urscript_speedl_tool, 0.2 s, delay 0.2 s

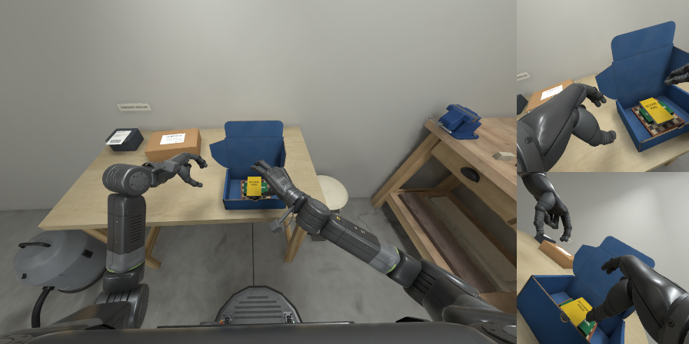R 9 473 387, -44 68 59, -37 -73 57, 90, tips 15 -6 124, 24 99 125, 7 99 126, -10 40 66, -21 39 60. L -197 444 389, 45 87 19, 2 20 -98, 60, tips 15 -9 124, 24 -84 126, 7 -84 125, -10 -40 66, -21 -39 59. Base. Head -1 48. Camera 1480, 0 74 67, 100 0 0

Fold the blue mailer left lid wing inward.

speedl(in_tool([-0.042, 0.049, 0.181, 0.00, 0.00, 0.00]), a=5) # right
rq_move(17) # right
set_thumb([0.000, 0.000, 0.000]) # right
set_index([0.000, 0.000, 0.000]) # right
set_middle([0.000, 0.000, 0.000]) # right
set_ring([0.000, 0.000, 0.000]) # right
set_little([0.000, 0.000, 0.000]) # right
speedl(in_tool([0.015, -0.195, 0.042, -0.07, 0.36, -0.38]), a=5) # left
rq_move(95) # left
set_thumb([0.000, 0.000, 0.000]) # left
set_index([0.000, 0.000, 0.000]) # left
set_middle([0.000, 0.000, 0.000]) # left
set_ring([0.000, 0.000, 0.000]) # left
set_little([0.000, 0.000, 0.000]) # left
set_base([0.000, 0.000, 0.00])
set_head([0.00, 0.00])
